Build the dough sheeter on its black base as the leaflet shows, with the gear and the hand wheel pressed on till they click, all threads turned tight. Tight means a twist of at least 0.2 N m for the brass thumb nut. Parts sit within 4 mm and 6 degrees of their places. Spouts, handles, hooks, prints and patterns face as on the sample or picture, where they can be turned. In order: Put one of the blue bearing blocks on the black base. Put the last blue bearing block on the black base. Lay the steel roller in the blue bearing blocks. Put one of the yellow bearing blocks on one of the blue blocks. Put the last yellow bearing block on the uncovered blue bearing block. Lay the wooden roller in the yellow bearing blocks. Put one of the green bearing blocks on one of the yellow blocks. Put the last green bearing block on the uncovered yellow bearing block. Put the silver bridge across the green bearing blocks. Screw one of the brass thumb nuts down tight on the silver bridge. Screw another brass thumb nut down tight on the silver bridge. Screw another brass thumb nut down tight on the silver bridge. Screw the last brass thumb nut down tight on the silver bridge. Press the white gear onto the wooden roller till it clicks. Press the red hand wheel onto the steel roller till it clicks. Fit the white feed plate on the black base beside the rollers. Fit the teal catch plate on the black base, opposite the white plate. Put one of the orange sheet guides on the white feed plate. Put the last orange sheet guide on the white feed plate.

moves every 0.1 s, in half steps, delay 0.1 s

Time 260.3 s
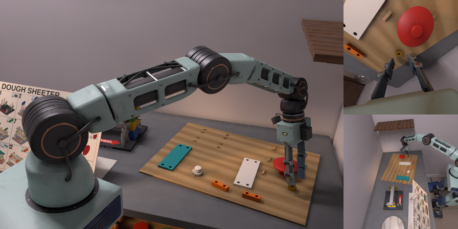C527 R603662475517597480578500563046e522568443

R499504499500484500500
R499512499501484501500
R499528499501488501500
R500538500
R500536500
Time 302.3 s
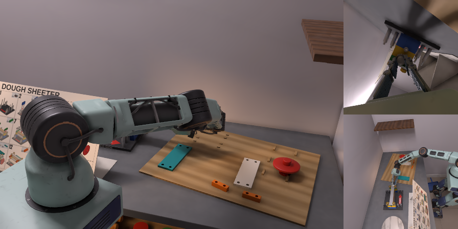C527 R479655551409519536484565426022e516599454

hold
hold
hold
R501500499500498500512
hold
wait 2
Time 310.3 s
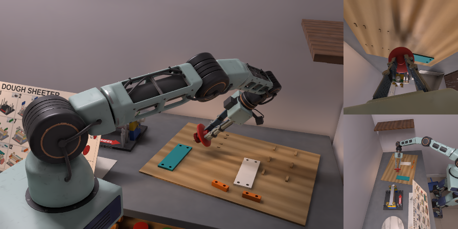C527 R537654528442576529492530405026e522574446

R411512543510500539500
R412512541510500539500
R412512541511500538500
R428512534511500532500
R440512526509500528500
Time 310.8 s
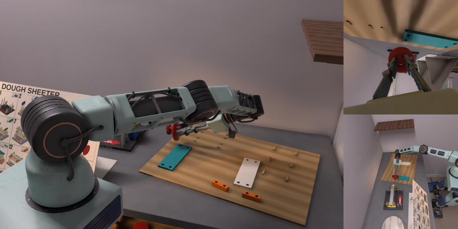C527 R513658540419548534481534408026e518593452

R452516516505500521500
R457520511505500515500
R462520514503500508500
R464522515
R471514514
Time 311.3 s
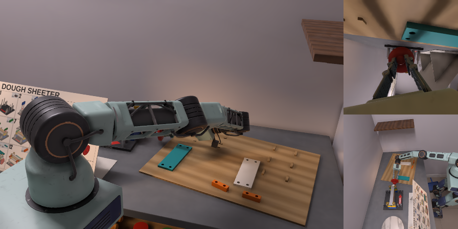C527 R500663545413533535476535409026e512605456

R479504508
hold
R497498500
R500500500
hold
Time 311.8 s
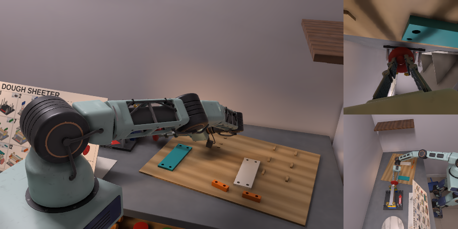C527 R497664546413534536476535409026e513603455

hold
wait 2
R486500503
R471500508
R468500508
R472498507500498500500
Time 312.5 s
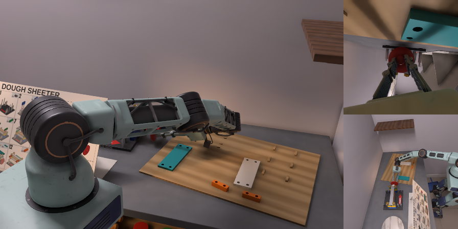C527 R494664547413534535476535409026e514601455

R479500505
R482500505
R485500505
R485500505
R489500503
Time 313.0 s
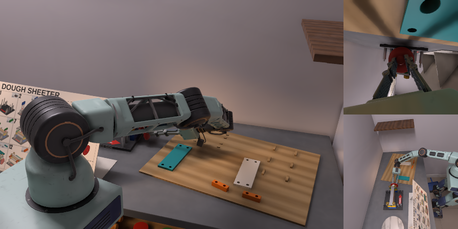C527 R488664548412534535477535409026e514599455

hold
hold
R493500502
R483500503
R478500506
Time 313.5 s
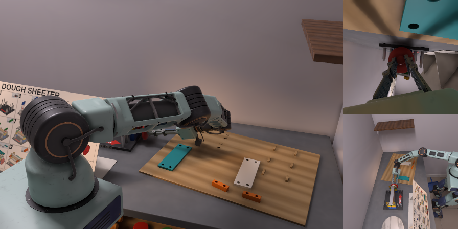C527 R487664549413534535477535409026e514598455

R472502507
R471502508e499502499
R472502507
R479502505
R489502503
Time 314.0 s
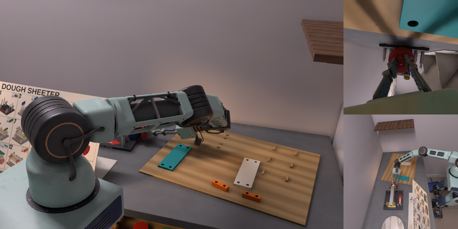C527 R486664549413534535477535409026e515597454

R496502502
R501502499
R501502499
hold
R501500499499500501500
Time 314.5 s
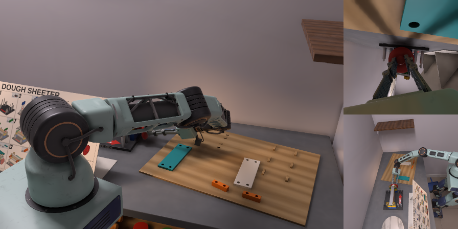C527 R487664549413534535477535409026e515598455

hold
hold
R501502499500500500512
hold
hold
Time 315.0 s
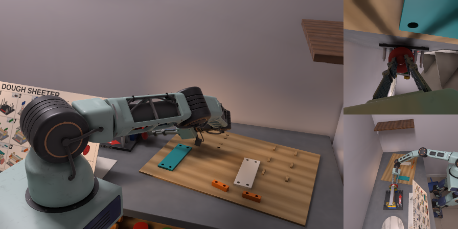C527 R487664549413534535477534409026e515598455

hold
hold
hold
R521498495
R543498489
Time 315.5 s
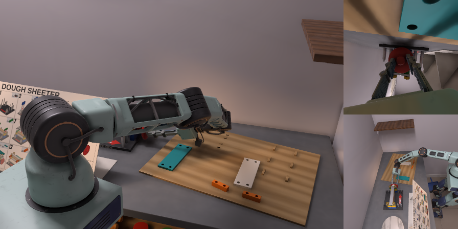C527 R487664548412534535477534409038e515599455

R556498484
R556498484
R549490480
R540482477501498499500
R540476480504498493500
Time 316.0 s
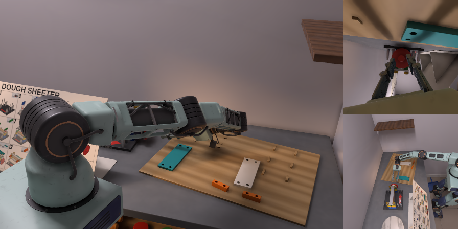C527 R501662544413534535477534409038e512605456

R538480486505496486504
R535486486506494481500
R532494481506492479507
R543494469510490471500
R554494460513486463505
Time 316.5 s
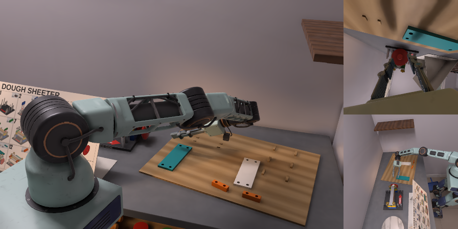C527 R513658538418548532490544411046e518594451

R561494453513484460500
R561496453511480459504
R562496451510478457500
R562498451510478457504
R562498451508476459500e509440473
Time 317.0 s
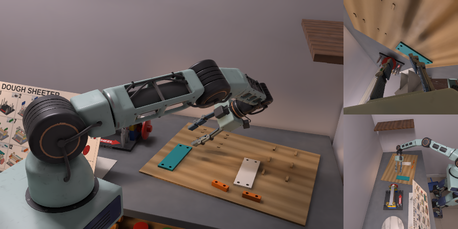C527 R530657524437573526525551418060e524573443

R562498451504474460504e503448476
R562498454503472459500
R563500453501472460505
R562500451500470462500
R563502450500468462504
